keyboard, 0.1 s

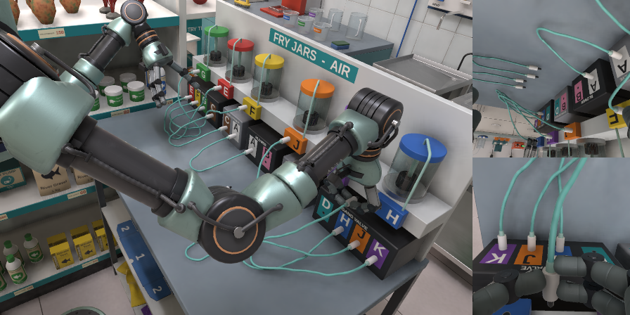R 278 506 545, 10 99 8, -63 0 78, 6, tips 0 -12 128, 12 10 130, -12 11 130. L -131 447 908, 55 75 -37, 56 0 83, 126, tips 0 75 146, 12 -74 146, -12 -74 147. Base. Camera 1516, 4 59 81, 100 -7 0

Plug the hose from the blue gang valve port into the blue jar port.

R> d10 f2 s5 x6 L> x1
